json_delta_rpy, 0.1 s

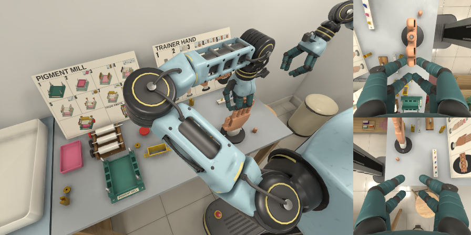R 404 -242 237, 1 50 -87, 100 -2 0, 26, tips 18 -21 131, 19 21 131, -19 21 131, -19 -21 131. L 354 60 223, 2 -1 -100, -100 3 -2, 13, tips 18 13 130, 19 -16 131, -19 -6 130, -19 6 130. Base. Camera 60 401 676, 57 -23 -79, -41 -91 -3

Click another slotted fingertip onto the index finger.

{"left": {"grip": 0.18, "thumb": {"thumb_x": 0.0, "thumb_y": 2.7, "thumb_z": 0.1}, "index": {"index_x": 0.0, "index_y": -2.0, "index_z": 0.2}, "middle": {"middle_x": 0.0, "middle_y": -2.8, "middle_z": 0.2}, "ring": {"ring_x": 0.0, "ring_y": 2.8, "ring_z": 0.2}}}
